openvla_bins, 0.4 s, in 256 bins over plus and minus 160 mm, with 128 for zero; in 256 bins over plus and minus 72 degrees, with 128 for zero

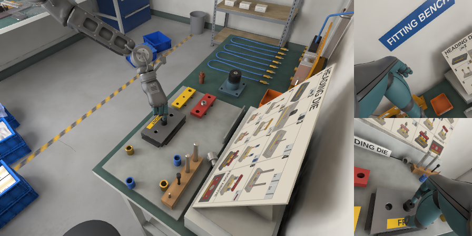R -61 -19 808, 2 67 74, 44 66 -61, 21, tips 15 22 124, 15 72 125, 7 45 69, -10 41 61. L 325 -402 573, 3 67 74, -83 -39 39, 96, tips 15 12 123, 21 -106 124, 4 -106 125, -13 -107 122. Camera 658, -3 -67 -74

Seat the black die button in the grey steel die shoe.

127 127 129 128 128 128 56 128 128 128 128 128 128 128 127 131 128 128 130 128 128 128 128 128 128 255 128 128 128 128 128 128 128 128 128 128 128 128
